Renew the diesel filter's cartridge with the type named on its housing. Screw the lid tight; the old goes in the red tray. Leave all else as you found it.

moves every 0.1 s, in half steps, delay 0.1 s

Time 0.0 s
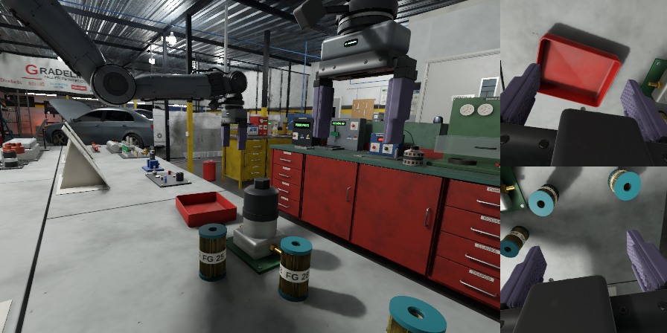C511 R530505335500600500559500419094e515407269 L480524467500600500558500419094e406480416

hold
R500494500 L500496500
R500482500e500482500 L500482500e500482500
R500466500e500466500 L500466500e500464500
R502454502e500456500 L502454502e500456500
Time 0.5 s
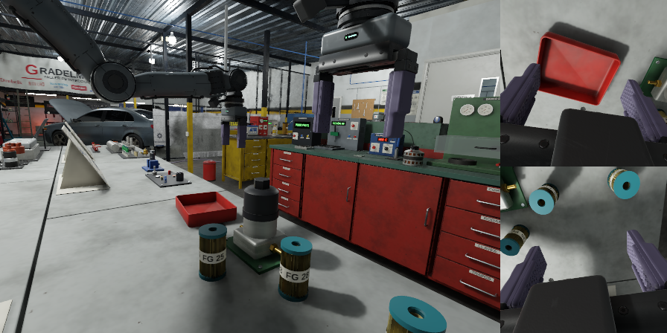C511 R530502335500600500559500419094e515405269 L480521466500600500558500419094e406479416

R500450500e500456498 L500450500e500458500
R500452500e500456500 L500452500e500458500
R500458500e500458500 L500458500e500458500
R500460500e500458500 L500460500e500460500
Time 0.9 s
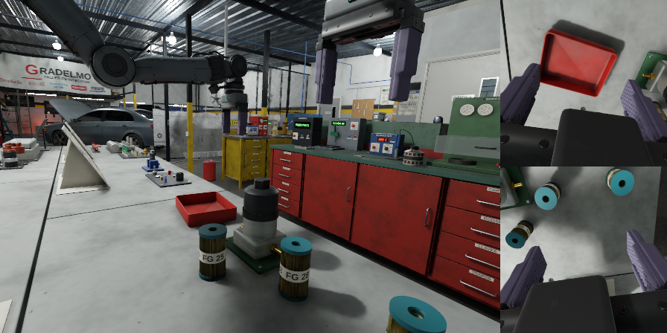C511 R530491335500600500559500419094e515396269 L480511467500600500558500419094e406470416

R500462500e500460500 L500460500e500462500
R500466500e500464500 L500466500e500462500
R500478500e500468502 L500478500e498464498
R500492500
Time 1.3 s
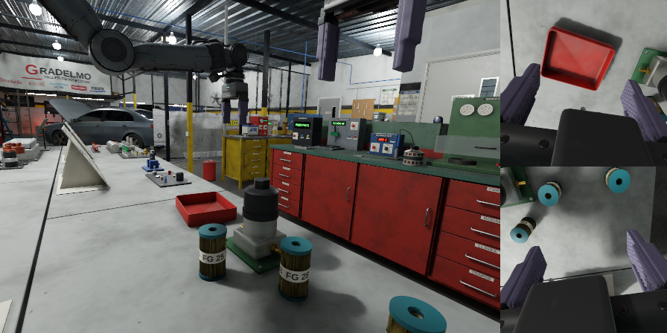C511 R530483335500600500559500419094e515387269 L480503467500600500558500419094e406461416

hold
L498500500
R500496500
L500498500
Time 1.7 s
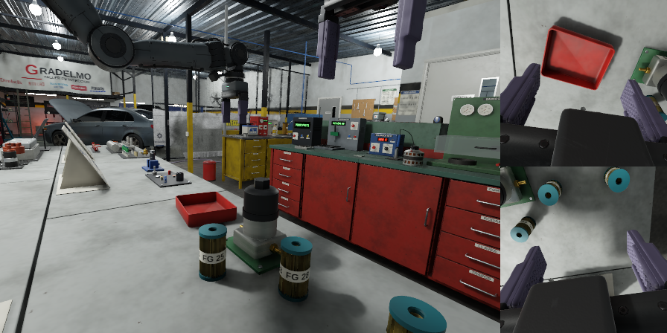C511 R530483335500600500559500419094e515385269 L480502467500600500558500419094e406459416

B500497500
B499486500
B498472500
B498462500
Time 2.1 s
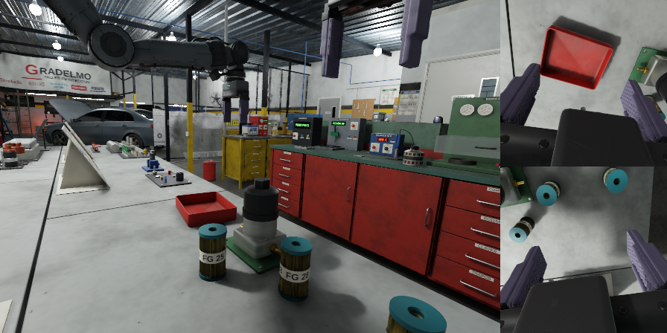C511 R531483332500600500559500419094e516385267 L482502464500600500559500419094e407459414

B498464499
B499477499
hold
hold
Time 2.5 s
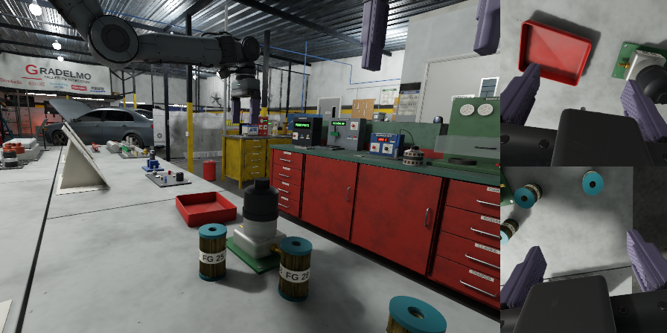C511 R539483320500600500558500419094e524385255 L490502451500600500558500419094e415459402

hold
hold
hold
hold
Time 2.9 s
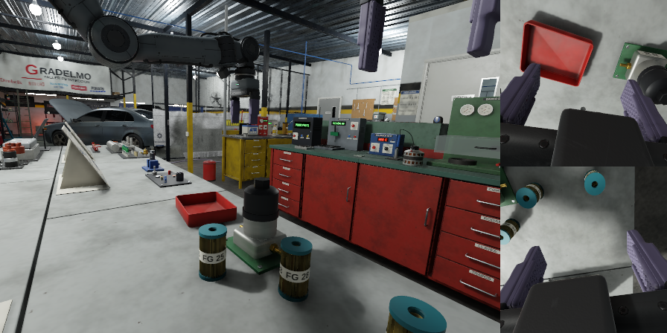C511 R538483321500600500558500419094e524385255 L489502453500600500558500419094e414459403

L504506485500522500500
L507512470500548500500
L511520452500574500500
L515524441500592500500
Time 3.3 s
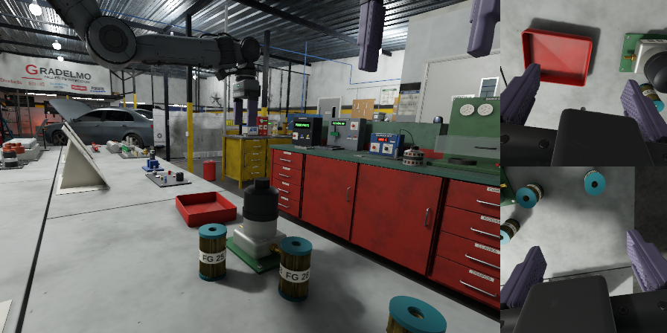C511 R538483321500600500558500419094e524385255 L490504448500600500537500407094e414459401

L516528435500600500500
L516528435500602500500
L514528437500602500500
L514528435498602500500
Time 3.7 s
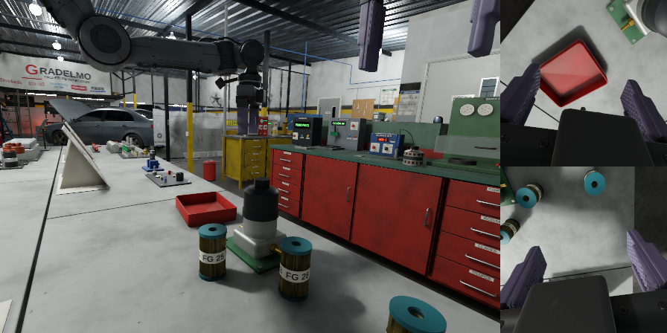C511 R538483321500600500558500419094e524385255 L494510434500600501462501408094e414462395

L516526435498602500500
L516526437500602500500
L516526437500602500500
L516528435498600500500
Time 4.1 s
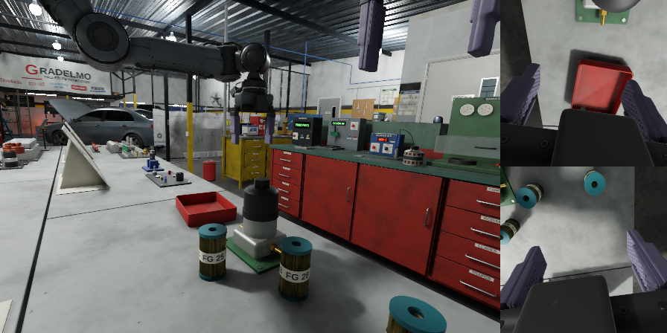C511 R538483321500600500558500419094e524385255 L497516420500600501407500462094e415462391

L516526435498602500500
L516526437500602500500
L516528437500602500500
L515526439498598500500
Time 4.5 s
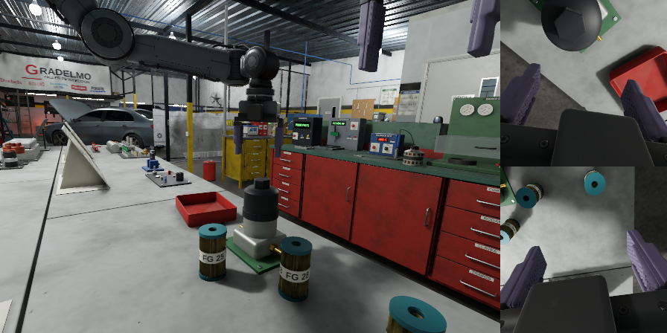C511 R538483321500600500558500419094e524385255 L500522405500600501408499539094e419460392

L512520449498578500500
L508514464498556498500
L505508481498530498500
hold
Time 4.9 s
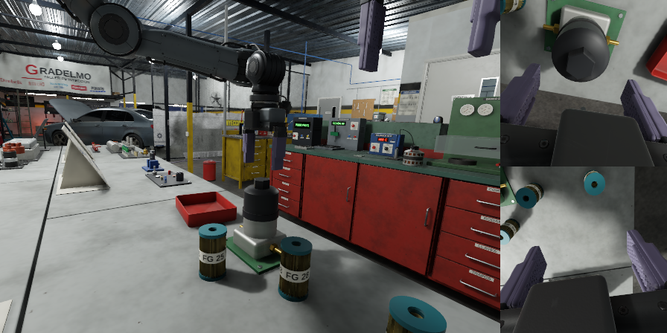C511 R539483321500600500558500419094e524385255 L502526396500600500441500581094e423455394

L502500500500500500500
L500500500
L500500500500502500490
L500504498500516500500
L500510498500532500470
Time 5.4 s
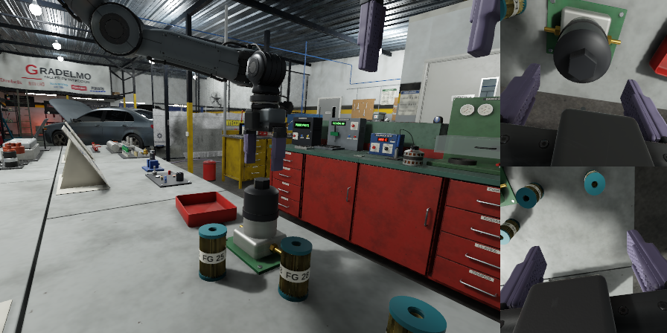C511 R538483321500600500558500419094e524385255 L503526395500600500443500582094e423455395

L500522498500550500500
L500530498500562500480
L500536498500548500500
L502536498500528500500
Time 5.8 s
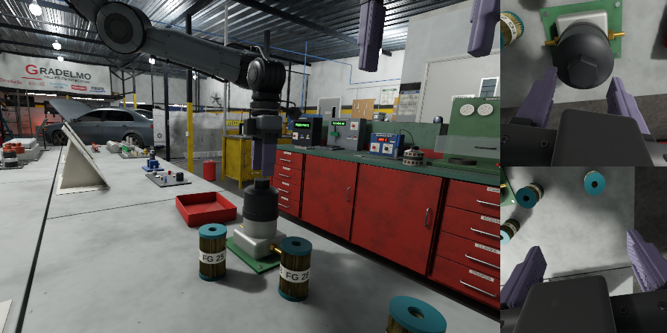C511 R538483321500600500558500419094e524385255 L503531395500600500475500597058e425452398

L500530500500516500500
L500520500500510498460
L500510500500504498460
L500504500500500500460
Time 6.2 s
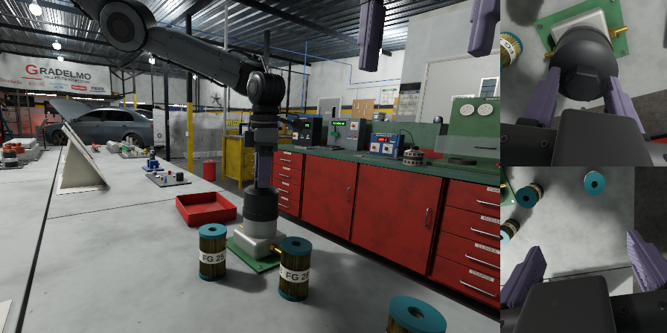C511 R539483321500600500558500419094e524385255 L503537395500600500490500600044e427451398

L502500500500500500490
L500500500500500500490
L500500500500500500490
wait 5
L502500500500450500500e488516488
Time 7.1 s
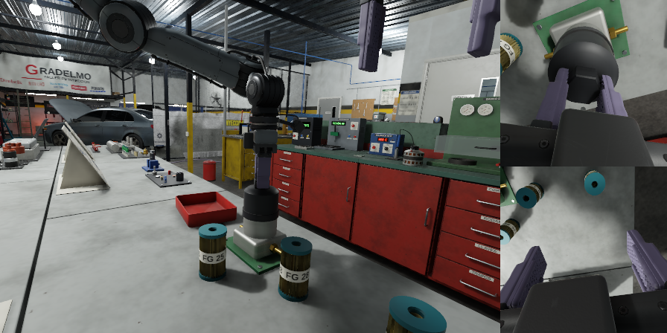C511 R538483321500600500558500419094e524385255 L503538395500600500490500600035e426451398

L502500500500400500500
L502500500500380500500
L502500500500380500500
L502500500500380500500
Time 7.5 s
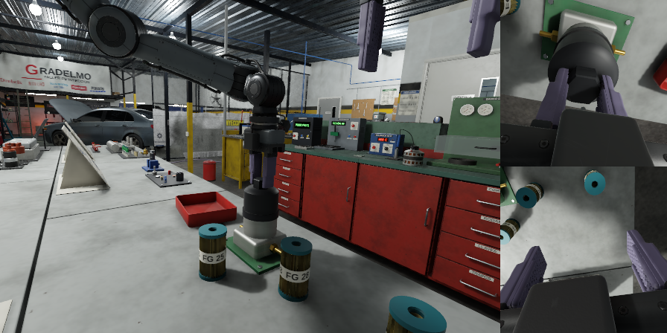C511 R538483321500600500558500419094e524385255 L503538395500600500429500570035e423455394

L500500500500380500500e472532464
L500500500500380500500
L500500500500382498500
L500500500500382498500
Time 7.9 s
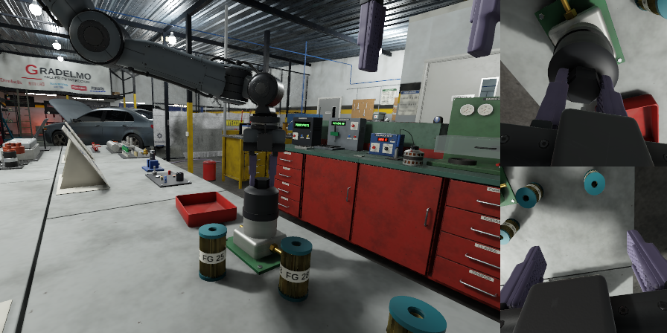C511 R538483321500600500558500419094e524385255 L503538395500600500401500488035e417462387

L500500500500382498500
L500500500500380498500
L500500500500382498500
L500500500500382498500
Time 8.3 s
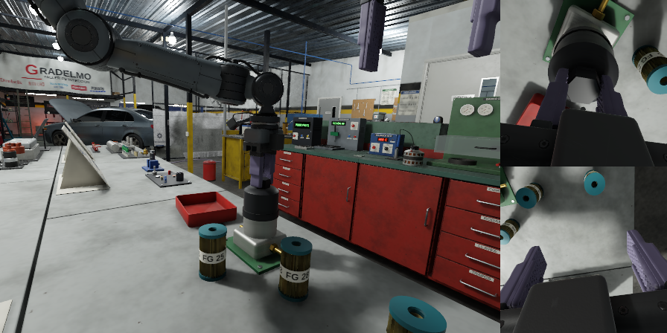C511 R539483321500600500558500419094e524385255 L503538395499600500447500415035e415464382

L498500500500382498500e498502486
L498500500500380498500e497504494
L498500500500380498500e496504499
L498500500500382498500e496504499
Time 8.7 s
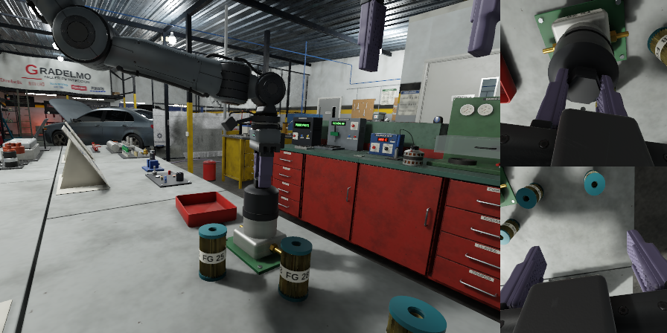C511 R539483321500600500558500419094e524385255 L503537395499600500533500406035e416464379

L500500498502382498500e496504501
L500500498502382500500e496504501
L500500498502382500500e496502501
L500500498502382500500e496502501
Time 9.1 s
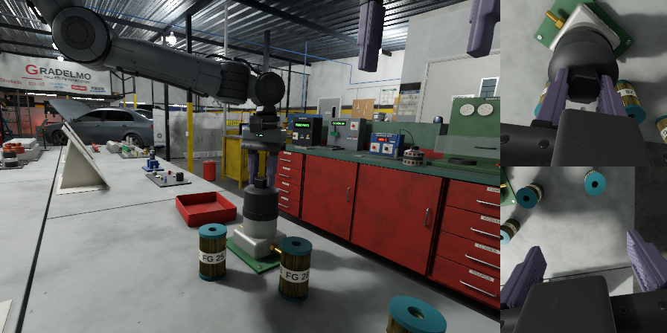C511 R538483321500600500558500419094e524385255 L503537395500600499594500467035e416464379

L500500498502382500500e498500500
L500500498502384500500e498500500
L500500498502384500500e500500500
L500500498500382502500e500500502
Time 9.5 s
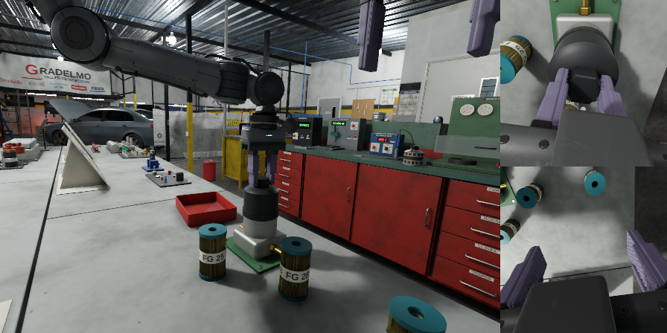C511 R538483321500600500558500419094e524385255 L503537395500600499585500553035e415464379

L500500498500382502500e500500502
L500500498500382502500e502500500
L500500500500390502518e504498499
L500500500500432502500
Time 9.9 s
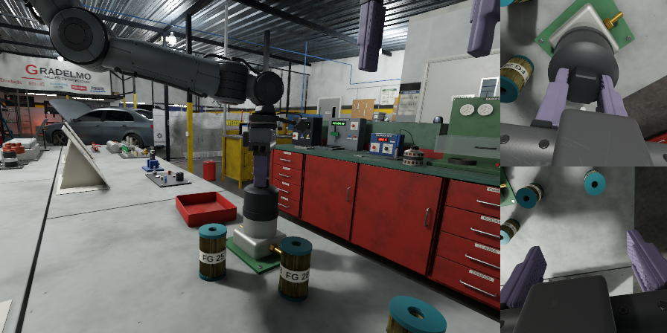C511 R538483321500600500558500419094e524385255 L503537395501600500512500599035e415465379

L500500500500476502500
hold
hold
L500500500
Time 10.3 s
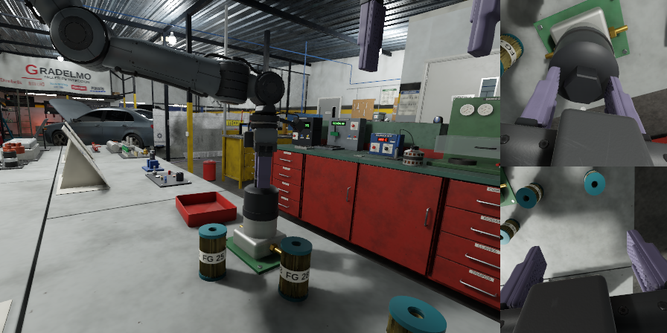C511 R538483321500600500558500419094e524385255 L503537395500600500492500600053e415465378

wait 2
L500500500500548500500
L500500500500594500500
L500500502500610500500
L500500500500612500500
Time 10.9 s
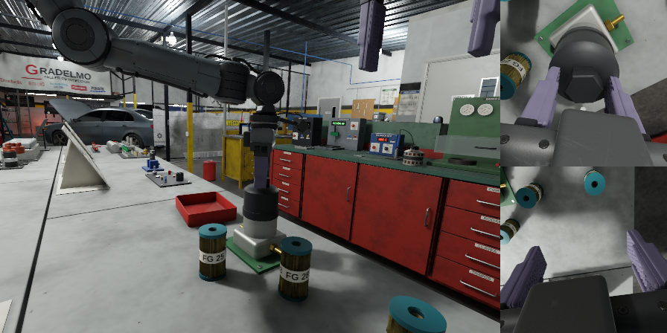C511 R538483321500600500558500419094e524385255 L503537395500600500527500596053e415464380

L500500500498612500500
L500500500498612500500
L500500502500610500500
L500500500500610500500
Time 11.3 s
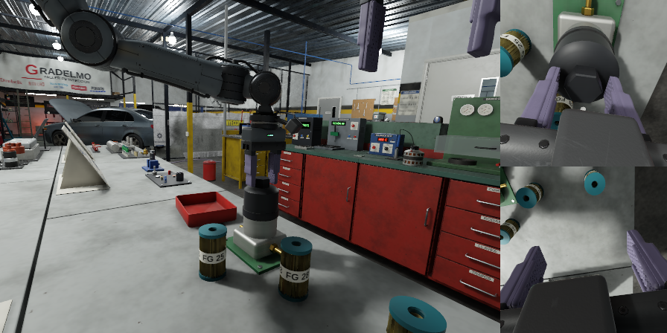C511 R538483321500600500558500419094e524385255 L503537395500600500591500542053e416463385

L500500500498610500500
L500500500498610500500
L500500500500612500500
L500498500500612500500
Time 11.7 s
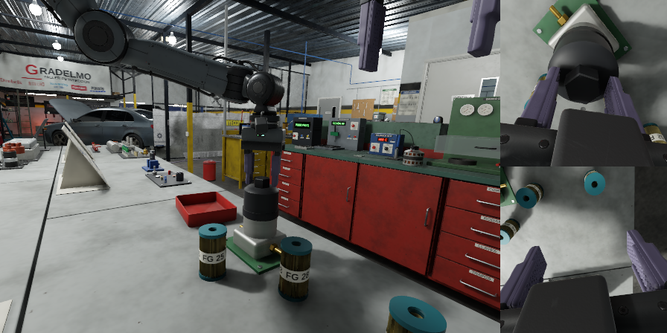C511 R538483321500600500558500419094e524385255 L503537395500600500592500460053e419460390

L500498500500610502500
L500500502500610502500
L500500500498610500500
L500500500498610500500
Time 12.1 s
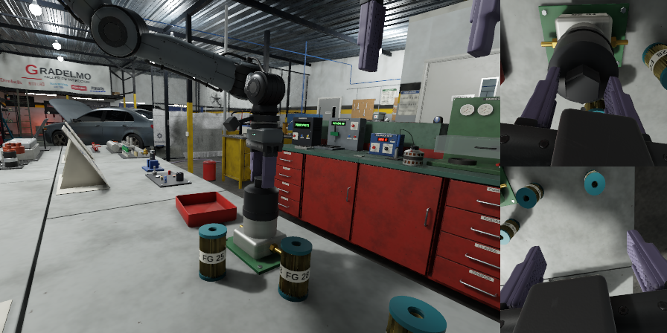C511 R538483321500600500558500419094e524385255 L503537395500600501530501405053e424454396

L500500500500612502500
L500500500500612500500
L500498500500612500500
L500500500500610500500
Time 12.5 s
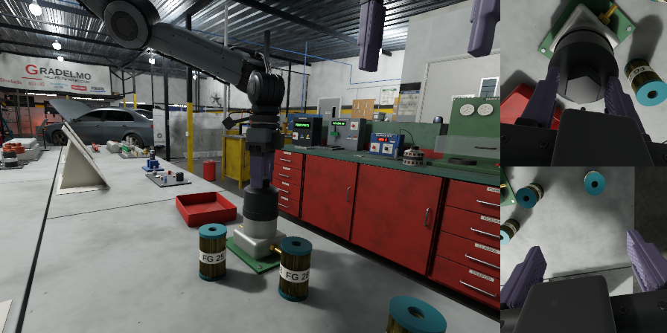C511 R539483321500600500558500419094e524385255 L503537395500600500448500415053e429448400

L502500500500610500500
L500500500500610500500
L500498500500612500500
L500500500500612500500
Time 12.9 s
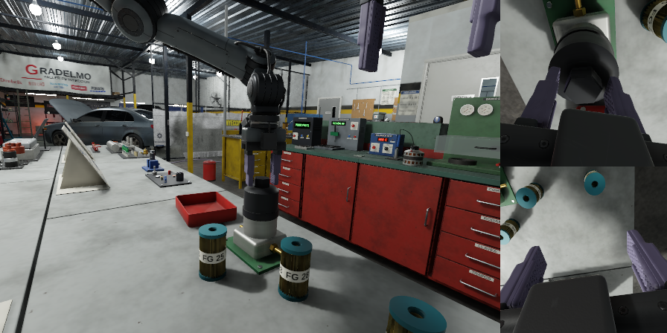C511 R538483321500600500558500419094e524385255 L503537395500600500402500482053e432443401

L500500500500612500500
L500500500500612500500
L500500500500612500500
L500498500500612500500
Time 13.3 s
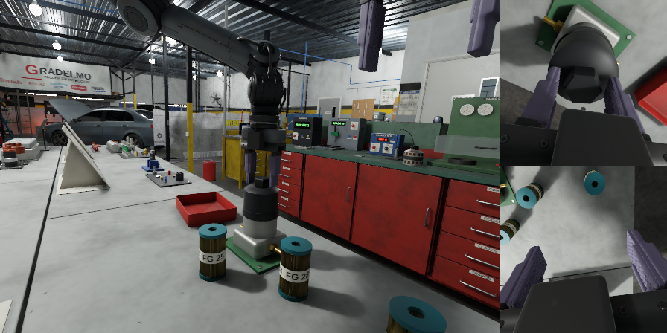C511 R538483321500600500558500419094e524385255 L503537395500600500422500563053e435439401

L500498500500612500500
L502500500500604500460
L500500498500564500460
L500500498500522500460
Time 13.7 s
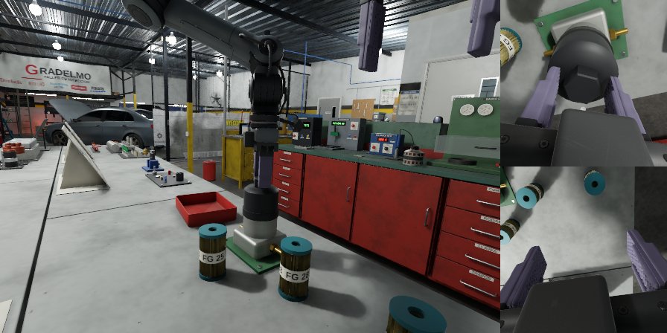C511 R538483321500600500558500419094e524385255 L503537395500600500494500600053e437435401

hold
L500500500500500500460
hold
hold
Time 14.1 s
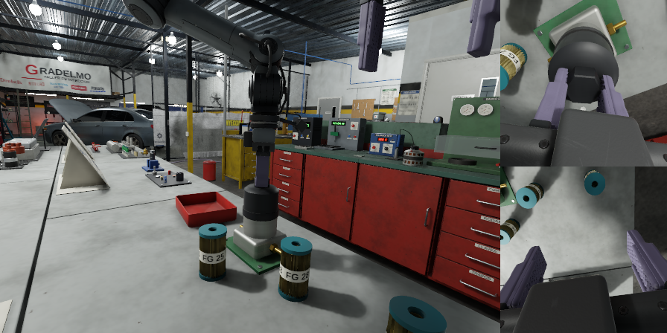C511 R538483321500600500558500419094e524385255 L503537395500600500504500600036e438435401

hold
L500500500500452500500
L500500500500404500500
L500500500500388500500
L500500500500388500500
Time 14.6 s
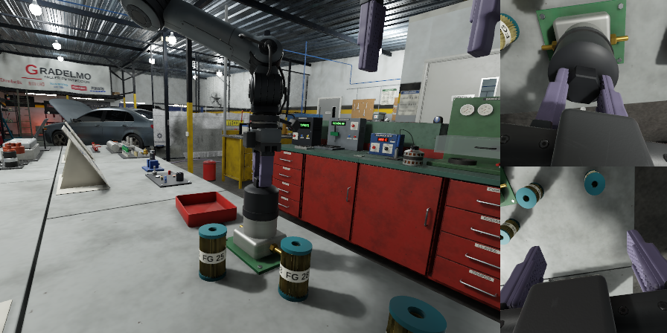C511 R538483321500600500558500419094e524385255 L503537395500600500459500591035e437436401

L500500500500388500500
L500500500500388500500
L500500500500388500500
L500500500500388500500
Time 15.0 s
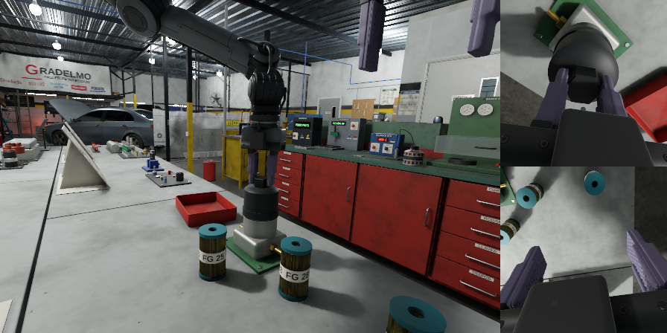C511 R538483321500600500558500419094e524385255 L503537395500600500404500529035e434440401

L500500500500390500500
L500500500500390500500
L500500500500388500500
L500500500500388500500
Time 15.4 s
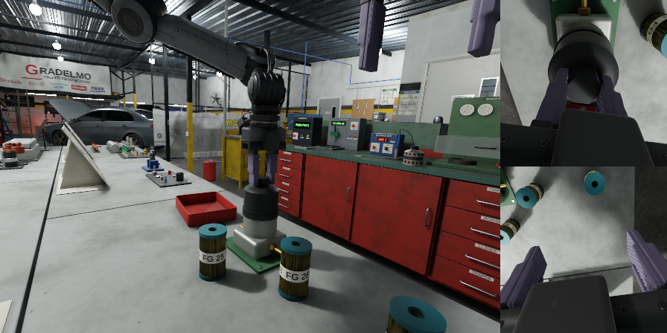C511 R538483321500600500558500419094e524385255 L503537395500600500415500447035e432443401

L500500500500388500500
L500500500500388500500
L500500500500388500500
L500500500500388500500
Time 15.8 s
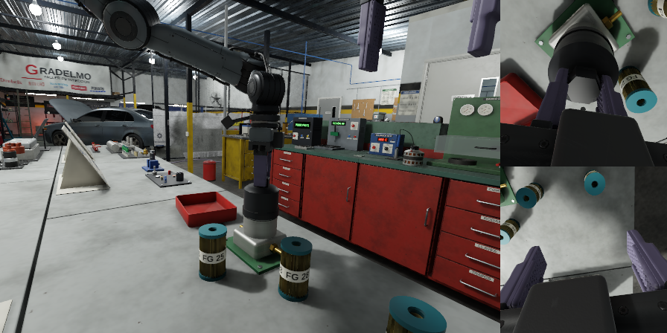C511 R538483321500600500558500419094e524385255 L503537395500600500484500401035e428449399

L500500500500390500500
L500500500500390500500
L500500500500388500500
L500500500500388500500
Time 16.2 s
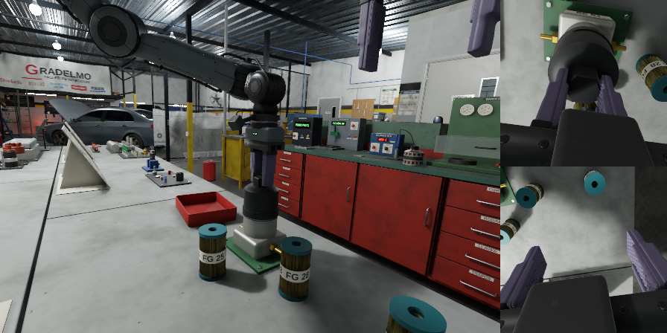C511 R538483321500600500558500419094e524385255 L503537395500600500564500423035e423455395

L500500500500388500500
L500500500500388500500
L500500500500390500500
L500500500500390500500
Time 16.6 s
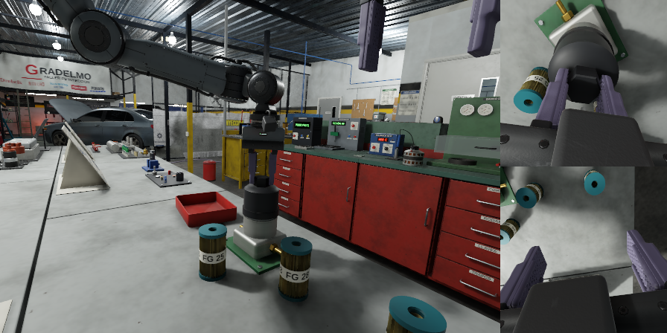C511 R538483321500600500558500419094e524385255 L503537395500600500600500498035e418462388

L500500500500388500500
L500500500500388500500e495506481
L500500500500388500500
L500500500500388500500
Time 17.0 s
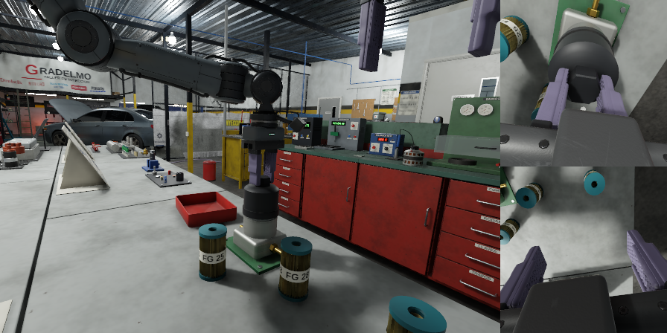C511 R539483321500600500558500419094e524385255 L503536395500600500568500574035e415464382

L500500500500390500500
L500500500500398500518e501500492
L500500500500436500500
L500500500500478500500
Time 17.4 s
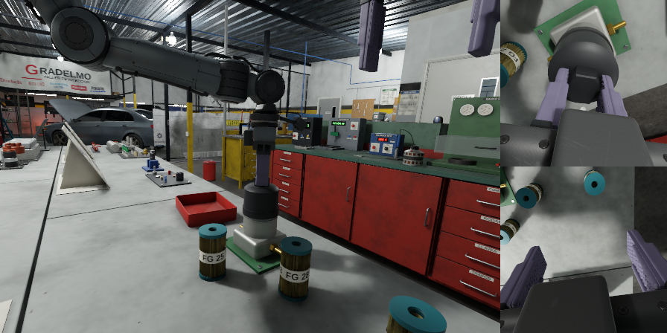C511 R539483321500600500558500419094e524385255 L503536395500600500496500600035e415464379

hold
hold
hold
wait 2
L502500500500548500500
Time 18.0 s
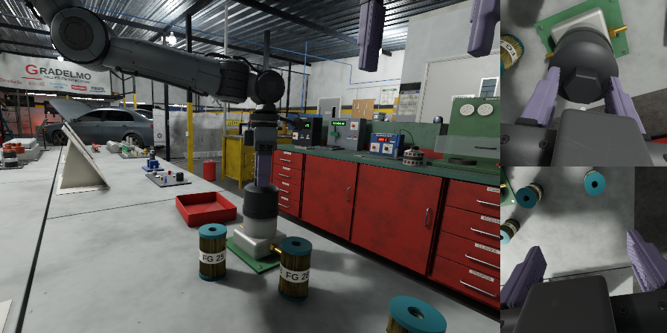C511 R538483321500600500558500419094e524385255 L503536395500600500492500600053e415464379

L500500500500594500500e497500507
L500500502500610500500
L500500498500612500500
L500500500500612500500
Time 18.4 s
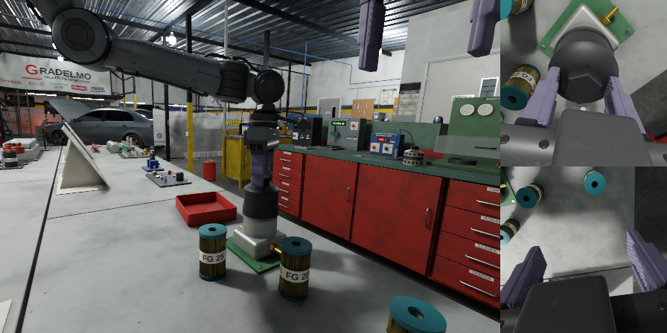C511 R538483321500600500558500419094e524385255 L503536395500600500547500588053e415464380

L498500500498612500500
L500500500498612500500
L500500502500610500500
L500500500500610500500e517482532
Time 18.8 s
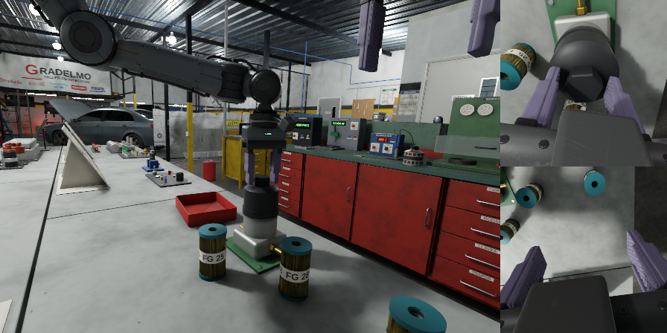C511 R538483321500600500558500419094e524385255 L503536395500600500597500522053e416463385

L500498500498610500500
L500498502498610500500
L500500500498612500500
L500500500500612502500
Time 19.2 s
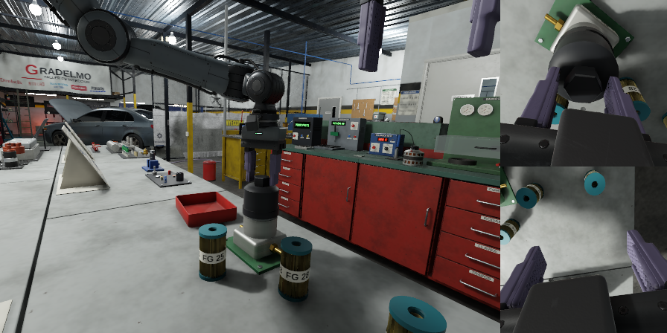C511 R538483321500600500558500419094e524385255 L503536395500600500581500442053e419459391

L502500500500610500500
L500500500498610500500
L498500500500610502500
L500498500500612500500
